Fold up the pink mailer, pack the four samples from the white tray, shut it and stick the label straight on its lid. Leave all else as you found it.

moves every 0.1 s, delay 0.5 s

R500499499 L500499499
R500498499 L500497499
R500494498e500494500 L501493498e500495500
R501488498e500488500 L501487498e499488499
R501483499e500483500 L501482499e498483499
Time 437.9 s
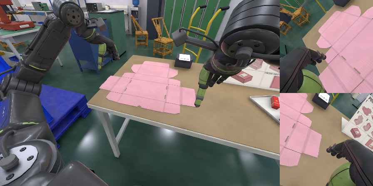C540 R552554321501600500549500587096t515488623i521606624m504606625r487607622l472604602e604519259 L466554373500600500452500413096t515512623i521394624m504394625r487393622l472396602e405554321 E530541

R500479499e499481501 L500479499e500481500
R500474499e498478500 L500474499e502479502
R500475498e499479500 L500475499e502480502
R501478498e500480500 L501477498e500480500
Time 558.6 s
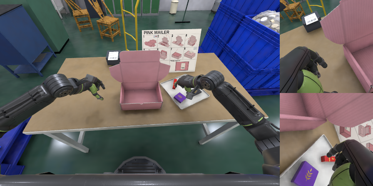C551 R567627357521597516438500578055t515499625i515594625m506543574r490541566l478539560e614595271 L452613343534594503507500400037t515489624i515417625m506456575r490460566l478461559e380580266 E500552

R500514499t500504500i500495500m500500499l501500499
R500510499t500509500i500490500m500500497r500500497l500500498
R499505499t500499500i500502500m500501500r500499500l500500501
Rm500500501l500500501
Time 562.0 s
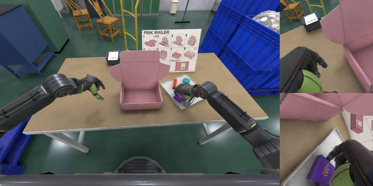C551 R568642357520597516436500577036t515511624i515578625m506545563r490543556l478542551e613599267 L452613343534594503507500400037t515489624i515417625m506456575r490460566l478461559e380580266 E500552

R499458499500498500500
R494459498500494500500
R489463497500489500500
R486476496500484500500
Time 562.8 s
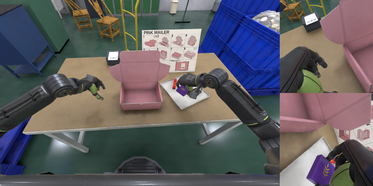C551 R565620356519596518430500571036t515511624i515578625m506545563r490543556l478542551e616592272 L452613343534594503507500400037t515489624i515417625m506456575r490460566l478461559e380580266 E500552

R482497495500481500500
R482497495500481500500
R482497496500482500500
R479497495500482501500
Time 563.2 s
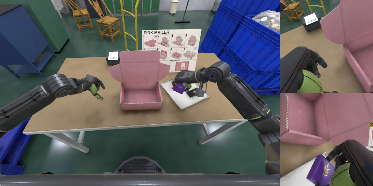C551 R559617355513597522415500552036t515511624i515578625m506545563r490543556l478542551e616590275 L452613343534594503507500400037t515489624i515417625m506456575r490460566l478461559e380580266 E500552

R474497495500482501500
R464498495500483500500
R455498495500486500500
R450499495500492500500
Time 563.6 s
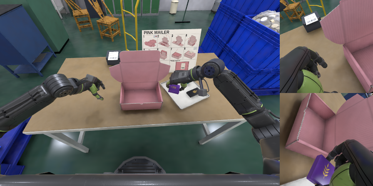C551 R550616353507597525403500525036t515511624i515578625m506545563r490543556l478542551e613590279 L452613343534594503507500400037t515489624i515417625m506456575r490460566l478461559e380580266 E500552

R448500496
R447501496
R448501496
R452507496
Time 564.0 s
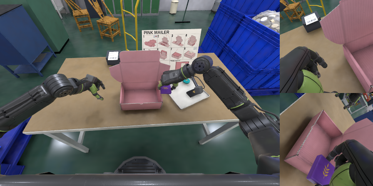C551 R534615351499597526400500497036t515511624i515578625m506545563r490543556l478542551e603592289 L452613343534594503507500400037t515489624i515417625m506456575r490460566l478461559e380580266 E500552

R460514496
R476524497
R493532499
R500534499
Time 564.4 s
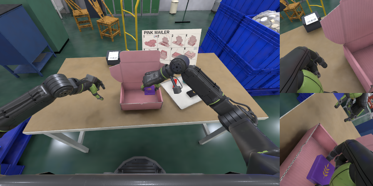C551 R513616350499597525400500495036t515511624i515578625m506545563r490543556l478542551e592594295 L452613343534594503507500400037t515489624i515417625m506456575r490460566l478461559e381580266 E500552

R502531499
R501526499
R500519499
R501513499
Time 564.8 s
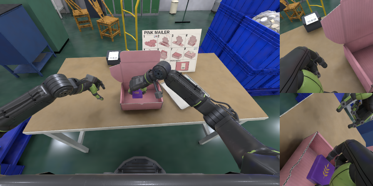C551 R499625349499597525400500495036t515511624i515578625m506545563r490543556l478542551e581597298 L453613343534594503507500400037t515489624i515417625m506456575r490460566l478461559e381580266 E500552

R501510499
R501505499
hold
hold
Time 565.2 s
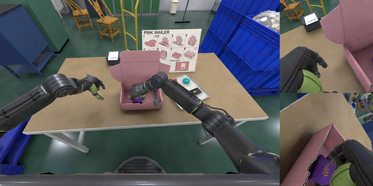C551 R499638349499597525400500495036t515511624i515578625m506545563r490543556l478542551e579602294 L453613343534594503507500400037t515489624i515417625m506456575r490460566l478461559e381580266 E500552

hold
hold
R502498499
hold
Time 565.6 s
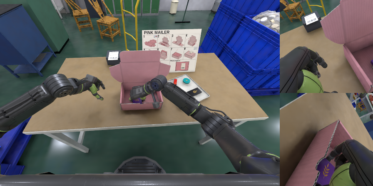C551 R499642349499597526400500495036t515511624i515578625m506545563r490543556l478542551e579604293 L452613343534594503507500400037t515489624i515417625m506456575r490460566l478461559e381580266 E500552

hold
Rt500520498
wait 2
Rt500510499i501491499
Rt501500500i500499500
Rt501498500i500502500
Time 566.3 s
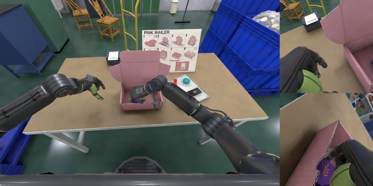C551 R499642349499597526400500495036t515511624i515578625m506545563r490543556l478542551e579604293 L453613343534594503507500400037t515489624i515417625m506456575r490460566l478461559e381580266 E500552

Rt501496500i500504500
Rt500496500i500504500
hold
Rt500501500i500503500m500499505r500498503l501498504
Rm500498507r500496505l500499503
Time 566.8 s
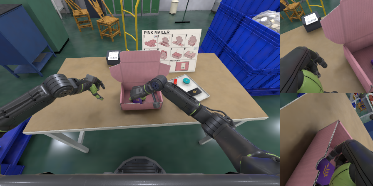C551 R499642349499597526400500495037t514510624i515579625m506545563r490543556l478542551e579604293 L453613343534594503507500400037t515489624i515417625m506456575r490460566l478461559e381580266 E500552

Rm500498508r500499505l501498506
Rm500500506r500500503l500499503
Rm500501504r500500502l500500503
Rr500500502l500500502
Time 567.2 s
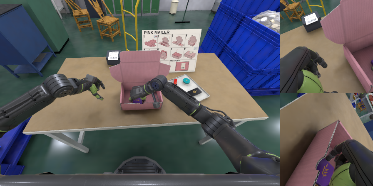C551 R499642349499597526400500495043t515506625i514584625m506545563r490543556l478542551e579604293 L453613343534594503507500400037t515489624i515417625m506456575r490460566l478461559e381580266 E500552

Rr500500502
R501496499m500500501r500500502
R501490499r500500502l501500501
R501484500r500500502
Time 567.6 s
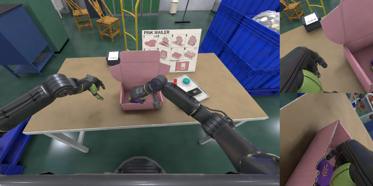C551 R499642349499597526400500495041t515508625i514585625m506543572r490541561l478539556e579604293 L453613343534594503507500400037t515489624i515417625m506456575r490460566l478461559e381580266 E500552

R501483499
R501475499l500500501
R501459499
R509453500
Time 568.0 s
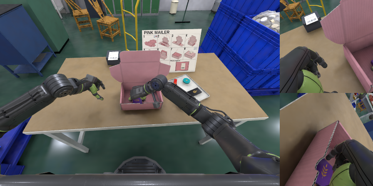C551 R499641349499597526400500495042t515508625i514585625m506544574r490541564l478539558e579603293 L453613343534594503507500400037t515489624i515417625m506456575r490460566l478461559e381580266 E500552

R523460500
R538473501
R548488502
R554496502
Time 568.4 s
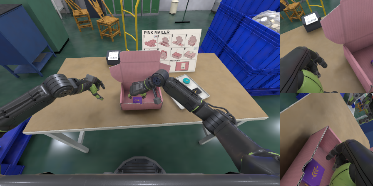C551 R499631349499597526400500495042t515508625i514585625m506544574r490541566l479539559e580601295 L453613343534594503507500400037t515489624i515417625m506456575r490460566l478461559e381580266 E500552

R554498502
R555498503500502500500
R553498505500506500500
R550498507499511499500
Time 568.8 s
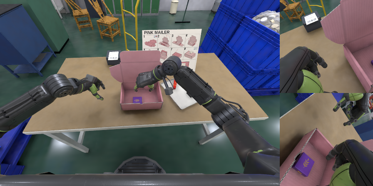C551 R511616350499597526400500495042t515508625i514586625m506544574r490541566l479539560e587595297 L453613343534594503507500400037t515489624i515417625m506456575r490460566l478461559e381580266 E500552

R545499510500515499500
R538500511500518500500t500499500i501501500
R532499511500519500500
R527499512500519500500i500501500
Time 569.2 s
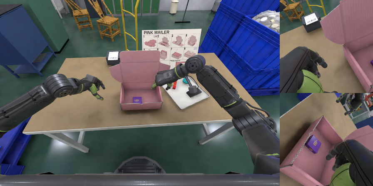C551 R534615352499597526400500497042t515508625i514586625m506544574r490541566l479539560e602592289 L452613343534594503507500400037t515489624i515417625m506456575r490460566l478461559e380580266 E500552

R525499514500519500500t500499500i500501500
R523500516500519499500t500499500i500501500
R521500518500519499500i500501500
R520500520500519500500t500498500i500501500
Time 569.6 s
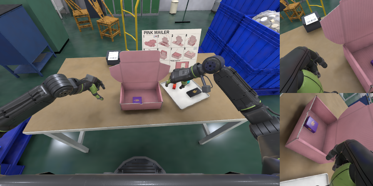C551 R553615356505597525402500521042t515508625i515586625m506544574r490541566l479539560e611589282 L452613343534594503507500400037t515489624i515417625m506456575r490460566l478461559e380580266 E500552

R519500521500519500500i500501500
R517500522500518500500i500501500
R516501524501519499500i500501500
R516501525501519499500t500499500i500501500
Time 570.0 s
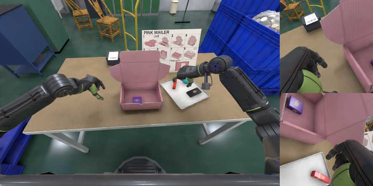C551 R564615363512597522412500548043t515507625i515587625m506544574r490541566l479539560e614588279 L452613343534594503507500400037t515489624i515417625m506456575r490460566l478461559e380580266 E500552

R515501525500519500500i500501500
R515501525500519500500t500499500i500501500
R515501525500519499500t500499500i500501500
R515505524501518499500t500499500i500501500
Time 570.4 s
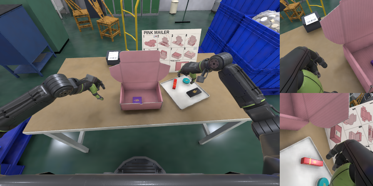C551 R573616373518597517430500571045t515505625i515588626m506544574r490541566l479539560e612588282 L452613343534594503507500400037t515489625i515417625m506456575r490460566l478461559e380580266 E500552

R514512523501517499500
R511517516500513500500
R505520507
R501517501501501499500
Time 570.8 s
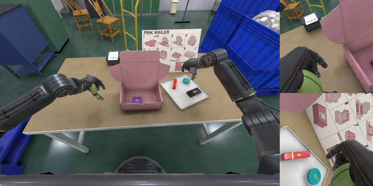C551 R580617384522597511453500588047t515505625i515589626m506544574r490541566l479539560e607587288 L452613343534594503507500400037t515489624i515417625m506456575r490460566l478461559e380580266 E500552

hold
hold
hold
hold
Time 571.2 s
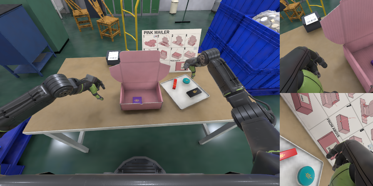C551 R586624393524597506474501597048t515504625i515590626m506544574r490541566l479539560e599588294 L452613343534594503507500400037t515489624i515417625m506456575r490460566l478461559e380580266 E500552

hold
hold
R500500499
hold
hold
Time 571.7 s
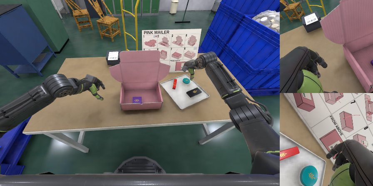C551 R586626393525597507474500596048t515504625i515590626m506544574r490541566l479539560e599589294 L452613343534594503507500400037t515489624i515417625m506456575r490460566l478461559e380580266 E500552

hold
R501505498500502500500
R503513498500504500500i500499500r500499500
R503519498500505500500i500500499
R503521498500505500500i500499500
R502520499t500505500i500495500m500500499l500500499
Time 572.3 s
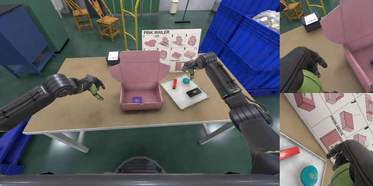C551 R586626393525597507474500596048t515504625i515590626m506544574r490541566l479539560e599589294 L452613343534594503507500400037t515489624i515417625m506456575r490460566l478461559e380580266 E500552

R501518499500502500500t500499500i500498501m501500500l500499500
R500514499t500504500i500495500m500500499l500500499
R500510499t500499500i500502500m500500501l501500500
R500505499
